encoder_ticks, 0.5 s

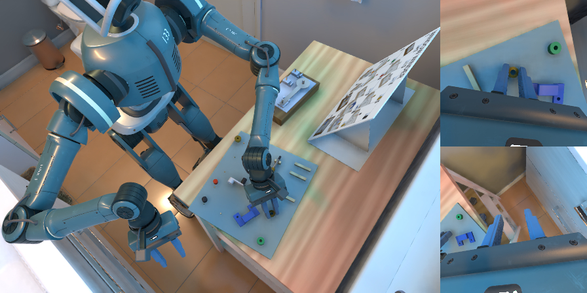R joints 33 71 -24 125 -122 95 67, 434 -380 159, 41 -19 -89, -49 -87 -4, 41. L joints 80 -1 -102 65 -113 54 43, 566 -110 23, 39 -25 -89, -54 -84 0, 18. Torso joints 365. Base. Camera 676 -365 894, -37 36 -86, 82 57 -12
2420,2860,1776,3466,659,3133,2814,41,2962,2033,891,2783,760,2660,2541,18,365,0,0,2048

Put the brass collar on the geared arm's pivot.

2420,2860,1776,3466,658,3133,2814,41,3045,2137,901,2952,779,2739,2646,0,365,0,0,2048
